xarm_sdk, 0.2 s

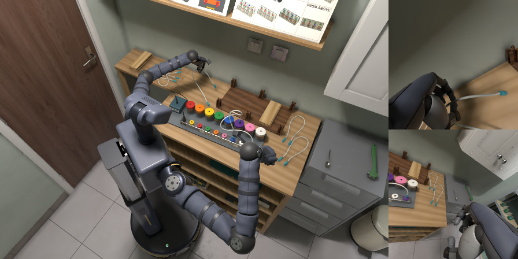R 423 -324 1229, 0 0 -100, 100 1 0, 15, tips 17 26 107, 17 68 108, 6 44 74, -10 40 66, -21 39 59. L 631 507 1012, 0 0 -100, -81 -59 0, 0, tips 18 -37 106, 20 -51 108, 6 -45 63, -10 -43 56, -22 -41 51. Base. Camera -63 -646 2204, 27 51 -81, 86 -50 -3
right.set_servo_cartesian([422.5, -324.5, 1228.7, 179.9, 0.1, 90.3])
right.set_gripper_position(131)
right.move_thumb(17.0, 26.0, 106.7)
right.move_index(17.1, 68.0, 107.8)
right.move_middle(6.2, 43.6, 73.7)
right.move_ring(-9.7, 40.2, 65.7)
right.move_little(-21.5, 39.5, 59.3)
left.set_servo_cartesian([630.6, 506.9, 1012.5, -179.9, 0.0, -54.1])
left.set_gripper_position(0)
left.move_thumb(17.9, -36.6, 106.5)
left.move_index(19.7, -51.3, 107.9)
left.move_middle(6.3, -44.7, 63.0)
left.move_ring(-9.9, -42.8, 55.7)
left.move_little(-21.6, -41.5, 50.9)
base.move(0.0, 0.0, 0.0)

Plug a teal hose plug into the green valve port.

right.set_servo_cartesian([422.5, -324.6, 1228.7, 179.9, 0.1, 90.3])
right.set_gripper_position(132)
right.move_thumb(17.1, 26.3, 107.4)
right.move_index(17.0, 67.8, 107.8)
right.move_middle(6.2, 43.7, 73.9)
right.move_ring(-9.7, 40.2, 65.8)
right.move_little(-21.3, 39.5, 59.4)
left.set_servo_cartesian([628.6, 509.2, 1003.3, -179.9, 0.0, -54.1])
left.set_gripper_position(3)
left.move_thumb(18.8, -47.1, 100.8)
left.move_index(21.0, -41.8, 102.2)
left.move_middle(6.3, -44.4, 63.1)
left.move_ring(-10.2, -42.6, 55.7)
left.move_little(-21.2, -41.5, 50.9)
